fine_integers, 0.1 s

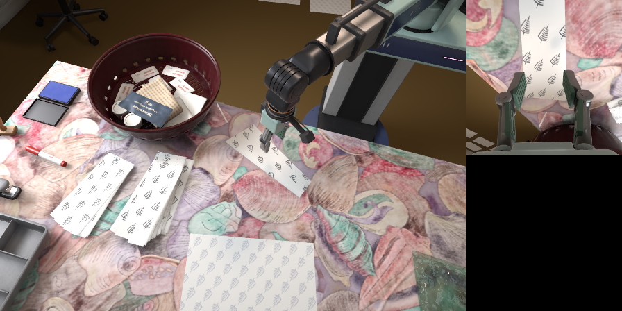R 555 -312 849, 0 0 -100, 88 -48 0, 51. Camera 1062 -284 1598, -49 -13 -86, -29 96 2
55550,-31198,84914,27043,15968,-64,5054

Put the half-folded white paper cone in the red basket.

55540,-31206,84386,27064,15935,-48,5051
